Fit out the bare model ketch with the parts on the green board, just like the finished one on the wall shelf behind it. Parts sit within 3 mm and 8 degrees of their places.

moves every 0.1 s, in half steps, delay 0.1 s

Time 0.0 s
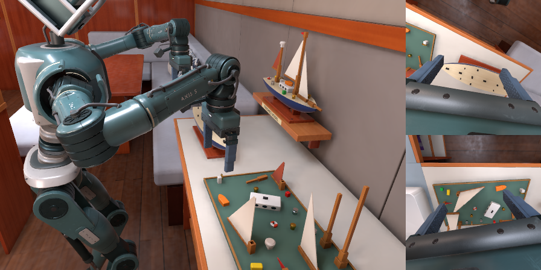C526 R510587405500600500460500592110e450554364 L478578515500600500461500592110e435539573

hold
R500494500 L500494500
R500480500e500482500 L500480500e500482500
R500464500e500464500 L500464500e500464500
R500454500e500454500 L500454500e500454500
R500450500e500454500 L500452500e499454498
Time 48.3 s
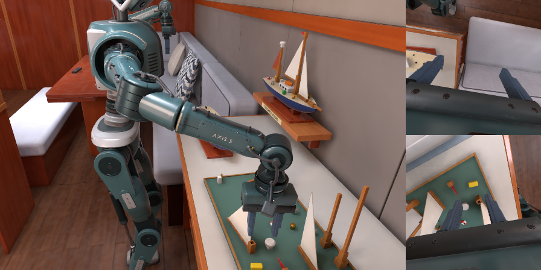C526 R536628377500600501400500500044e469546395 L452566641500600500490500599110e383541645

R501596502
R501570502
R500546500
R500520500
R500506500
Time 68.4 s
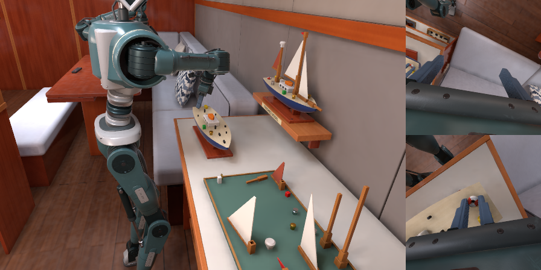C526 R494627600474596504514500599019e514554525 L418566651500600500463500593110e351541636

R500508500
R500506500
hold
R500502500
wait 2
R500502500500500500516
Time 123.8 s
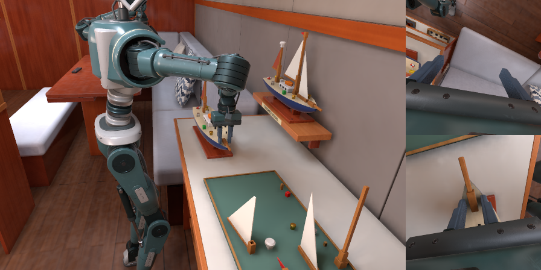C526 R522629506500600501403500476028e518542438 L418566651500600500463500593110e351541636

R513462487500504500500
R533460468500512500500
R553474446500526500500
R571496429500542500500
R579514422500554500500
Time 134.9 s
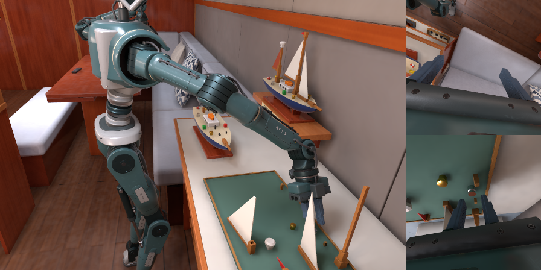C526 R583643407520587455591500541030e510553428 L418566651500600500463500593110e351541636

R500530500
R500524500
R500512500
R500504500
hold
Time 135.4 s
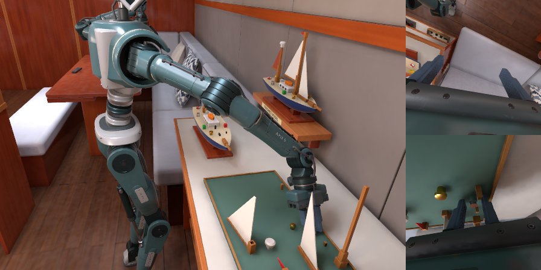C526 R583650407520587455591500541030e512556431 L418566651500600500463500593110e351540636

hold
R500500500500500500470
hold
hold
hold
hold
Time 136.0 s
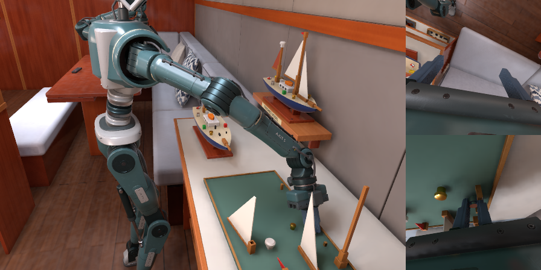C526 R583650407520587455591500541014e512556431 L418566651500600500463500593110e351540635

hold
R500496500
R500480500
R498462505
R495450529500492500500
R491446560500482500500
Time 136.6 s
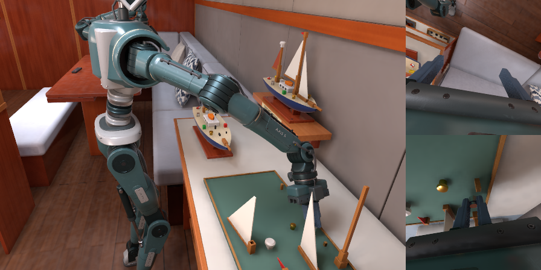C526 R582644408520587455591500541014e510553428 L418566651500600500463500593110e351540635

R487452591500472500500
R483464611500462500500
R481474623500454500500e492484490
R479482623500450500500
R477486624501444502500
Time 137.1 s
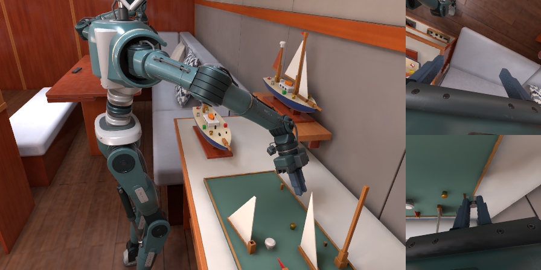C526 R577633440537587466568500573014e504546422 L418566651500600500463500593110e351540635

R476486627501440502500
R474486627500436500500
R469488627500432500500e509492508
R467488627501430502500e514490510
R467486625503430501500e518492515
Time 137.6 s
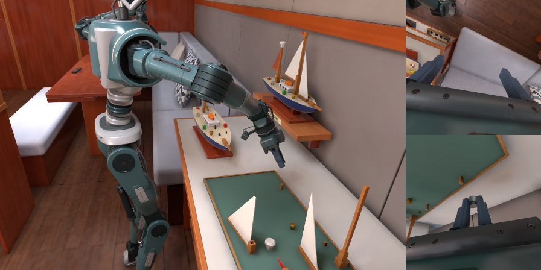C526 R571629471549587490520500598014e505545422 L418566651500600500463500593110e351540635

R463488620500430500500e517494518
R462488619500430500500e521492525
R460488617501430502500e525500525
R457488616501430502500
R451488618502428499500
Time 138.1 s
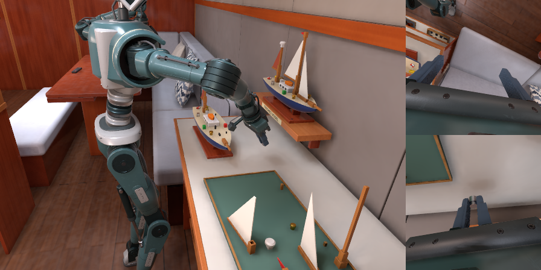C526 R559625507542587525449500586014e513544430 L418566651500600500463500593110e351541635

R449488617502430499500
R444488614500430500500
R442486615500432500500e540476569
R437486614500434500500e540472581
R432486612500436500500
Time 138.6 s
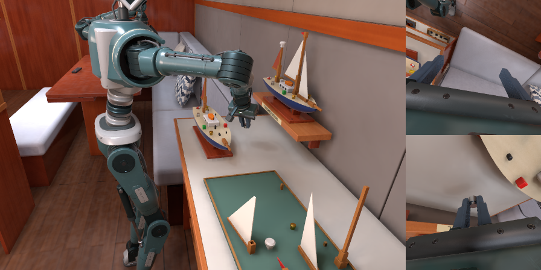C526 R543622539518587547407500537014e523539448 L418566651500600500463500593110e351540635

R429488609500440500500
R428486605500444500500
R425490602501450502500e519500593
R428496598501458502500e513508595
R435504590502466499500e507516589
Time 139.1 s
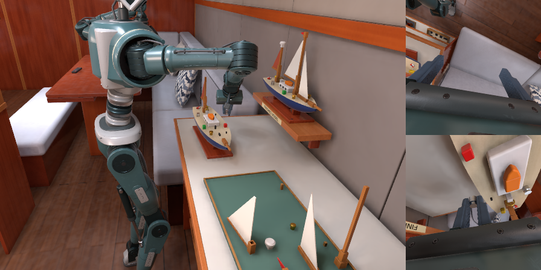C526 R526619565495587550400499491014e529538468 L418566651500600500463500593110e351540635

R447516573502476499500e502518573
R468526543500488500500
R487528519
R498518505
hold
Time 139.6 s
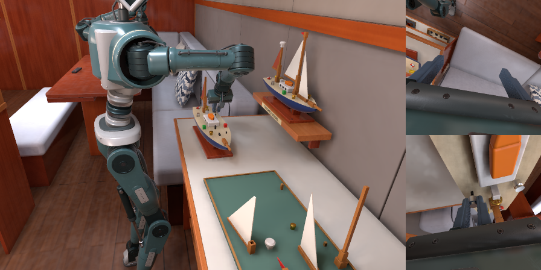C526 R516624579487587549403499476014e530544485 L418566651500600500463500593110e351541636

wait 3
R500502500
R500504500
R498506501
R500508500
R500508500
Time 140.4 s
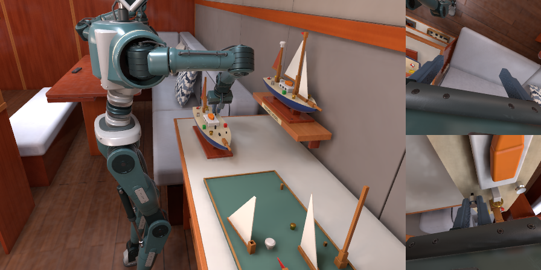C526 R516625579487587549403499476014e530544486 L418566651500600500463500593110e351541636

R500508500
R500510500
R500510500
R500506500
hold
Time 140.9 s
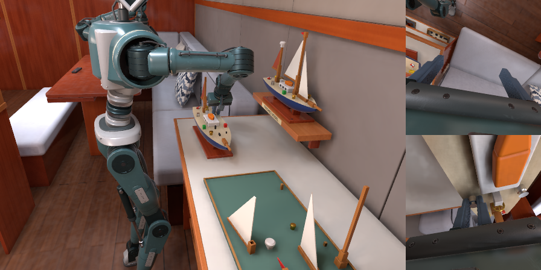C526 R516628579487587549403499476014e530546486 L418566651500600500463500593110e351541636

hold
R500500500500500500518
hold
hold
R500500500
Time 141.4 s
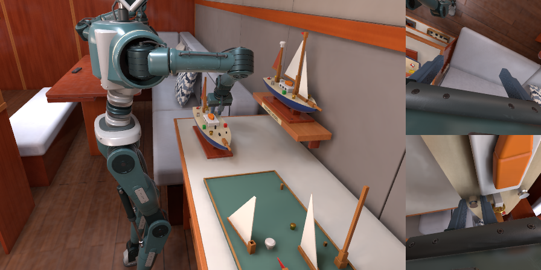C526 R516628579488587549403499476032e530546486 L418566651500600500463500593110e351541636

R500498500
R500484500
R503470497
R522472484497502499500
R543484466493506498500
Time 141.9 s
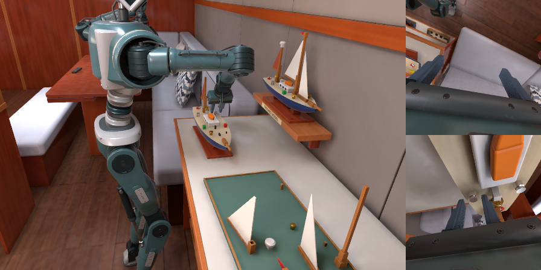C526 R517624579488587548403499476032e530544485 L418566651500600500463500593110e351541636

R562498447489512498500e501486466
R574506431484518497500e500480456
R575506422482522498500e498484458
R571504417482522498500e497484453
R551500419485518499500e495482453
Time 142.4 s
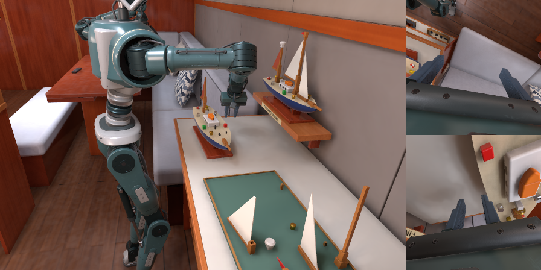C526 R535623561496592538400500491032e530540475 L418566651500600500463500593110e351540635

R529500429489512499500e493484456
R515500446494506500500
R505502466496502499500
R501502483
hold
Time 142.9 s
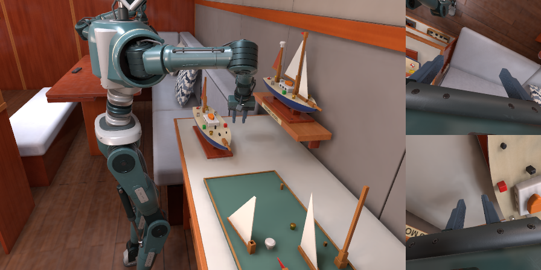C526 R540624546499595531400500499032e528537464 L418566651500600500463500593110e351540635

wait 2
B500499499
B500494495
B499488489
B498482483
B498477478
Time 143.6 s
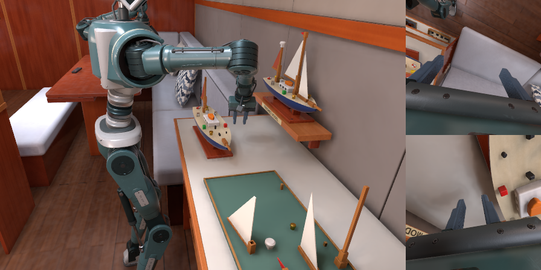C526 R541624542500595531400500501032e528537460 L421567649500600500465500594110e353540634

B497472474
B497469471
B496467469
B496466468
B496465468
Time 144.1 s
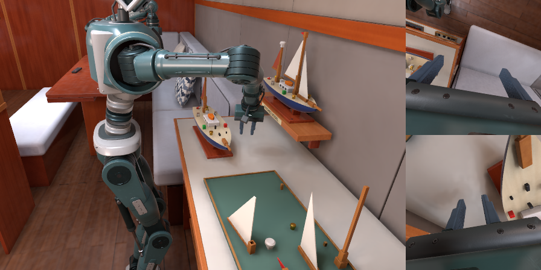C526 R546624515503595531401500511032e524537434 L436566633500600500474500597110e368540625

B497467469
B497468470
B497472473
B498476477
B498481482
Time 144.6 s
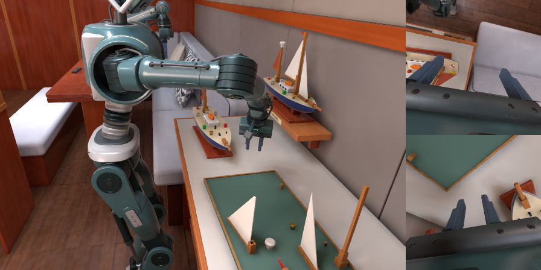C526 R548624483507595530402500522032e517537405 L453566613500600500486500599110e384540613

B499486487
B499492492
hold
hold
hold
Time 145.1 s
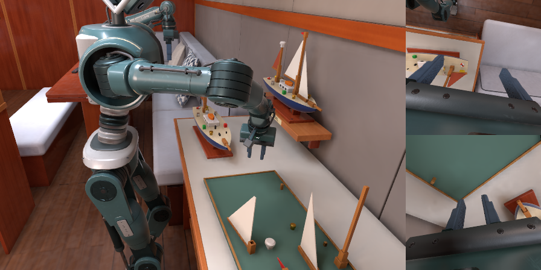C526 R547624471508595530404500526032e513537395 L458566605500600500490500600110e389540609

hold
hold
R505504484
R512510466498502501500
R519520443494506502500
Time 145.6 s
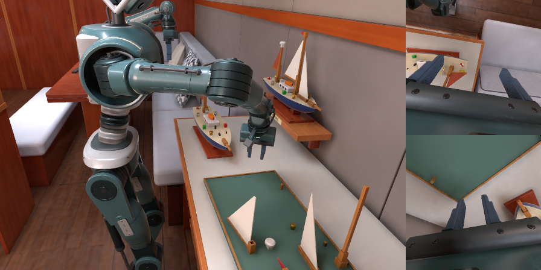C526 R548624469508595530404500526032e512538393 L458566605500600500490500600110e389540609

R525528424491512503500
R529532406487518505500e485504475
R530534395483522506500e485512475
R533532392480526509500e485526475
R534534389478528510500e491522486
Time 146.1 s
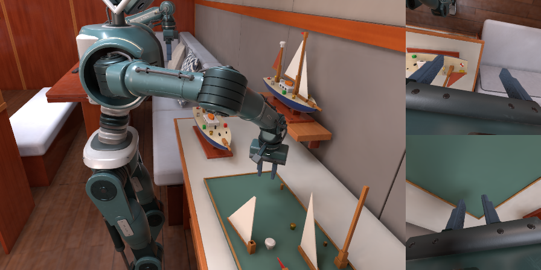C526 R555632445507598517409499541032e508542386 L458566605500600500490500600110e389540609

R538530394480524509500e499514498
R539530398482522510500e504520507
R539528411488516508500e505522509
R534524427493510504500e505520509
R525520449
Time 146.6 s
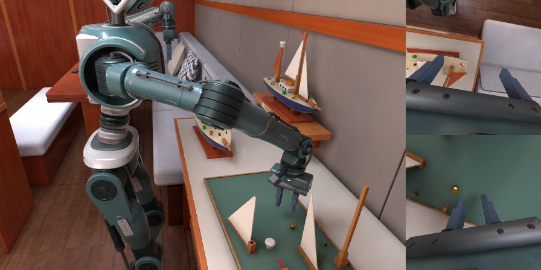C526 R564640420500600502418499557032e508546387 L458566605500600500490500600110e389540609

R518518471
R510510486
hold
R500500500
hold
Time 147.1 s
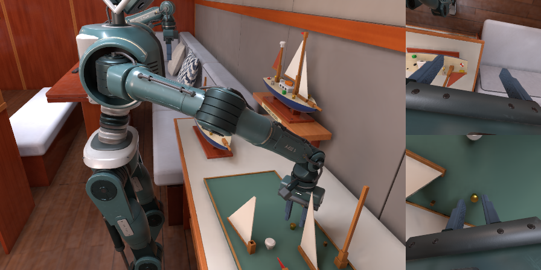C526 R568644412500600501419499559032e509550388 L458566605500600500490500600110e389540609

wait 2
R501508502
R499516504
R499524504
R501526502
R501522502
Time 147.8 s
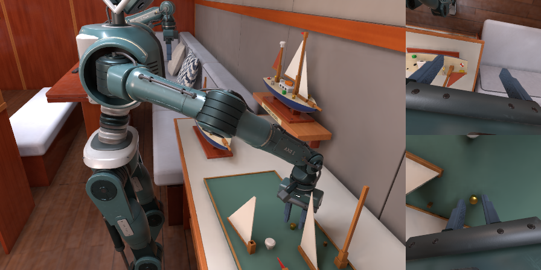C526 R568647413500600501419499559032e509552389 L458566605500600500490500600110e389540609

R500518500
hold
hold
R500500500
hold
R500500500500500500468
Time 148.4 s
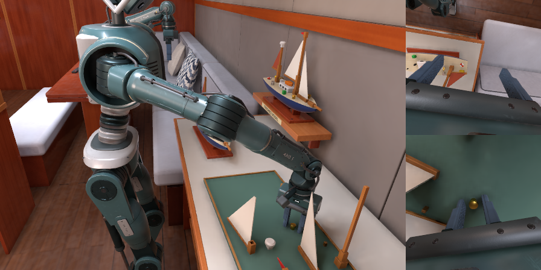C526 R568651413500600501419499559032e510554390 L458566605500600500490500600110e389540609

hold
hold
hold
R500496500
R500480500
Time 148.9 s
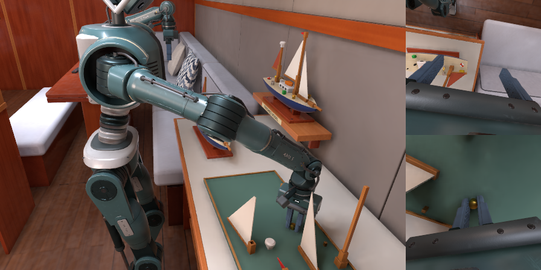C526 R568651413500600501419499559016e510554390 L458566605500600500490500600110e389540609

R498462505
R485460537e497464492
R469464572e506462504
R458470601500496500500e511468515
R451474616500490500500e520474527
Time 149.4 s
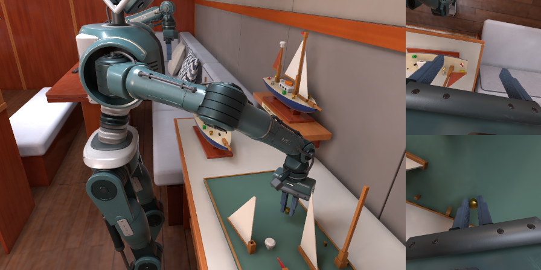C526 R564641424500600501419500559016e510547389 L458566605500600500490500600110e389540609

R450478620501478502500e522480539
R454476619501468502500e525482549
R457472622500460500500e526482557
R462470623500456500500e527486567
R466468624500452500500e526488576
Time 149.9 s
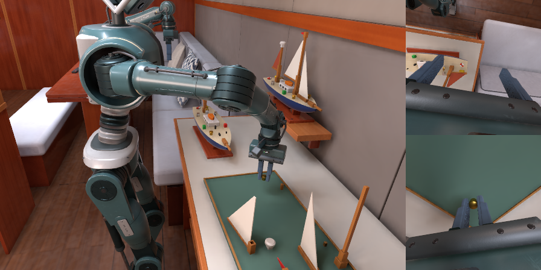C526 R551634457500600500406500534016e516541400 L458566605500600500490500600110e389540609

R470466624500452500500e521488581
R467470625501452502500e519496587 Le497500499
R463474622501456502500e514500590
R457480622502460499500e508500592
R451486622502466499500e502504599
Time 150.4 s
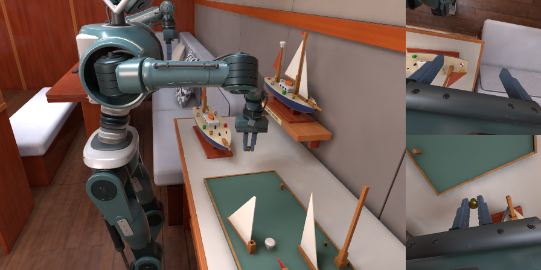C526 R542626491499600500400499491016e522539423 L458566605500600500490500600110e389540609

R448488621500478500500e494506601
R447492617500488500500e487510599
R451496605e482514591
R458498588e480510577
R471506558
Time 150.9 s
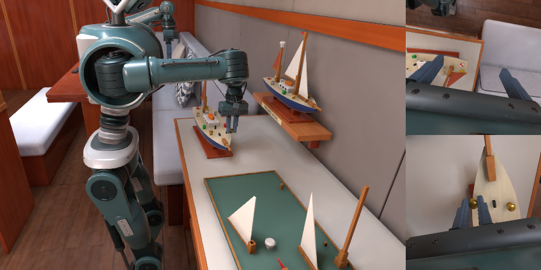C526 R528624524499600500403499476016e519542454 L458566605500600500490500600110e389540609

R484512533
R494510515
hold
hold
hold
hold
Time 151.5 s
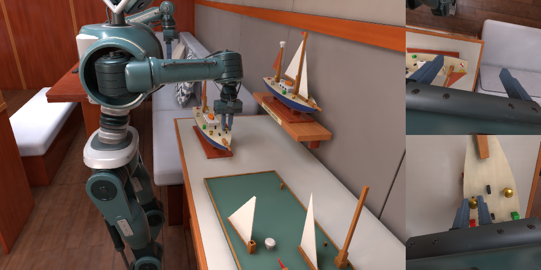C526 R525626528499600500403499476016e517544459 L458566605500600500490500600110e389540609

R502504499
R502508499
R500510500
R500508500
R500508500
R499508498
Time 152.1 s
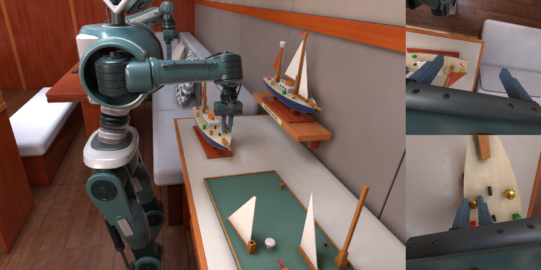C526 R526628528499600500403499476016e517545459 L458566605500600500490500600110e389540609

R499508498
R500506500
hold
hold
hold
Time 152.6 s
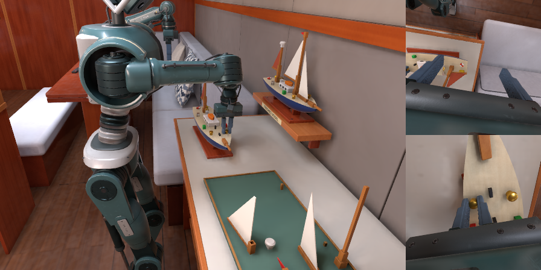C526 R526629528499600500403499476016e517546459 L458566605500600500490500600110e389540609

R500500500500500500516
hold
hold
hold
R500490500
R499472498
